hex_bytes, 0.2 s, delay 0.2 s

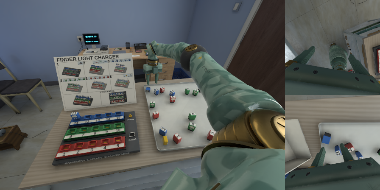R 65 391 628, 1 100 -9, 94 2 33, 48. L -474 240 -136, 0 100 0, 44 0 90, 110. Base. Head -44 39. Camera 471, 0 62 78, 100 0 0

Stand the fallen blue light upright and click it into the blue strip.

84D7698007F186859A8FF800800800800800800000800800800800800
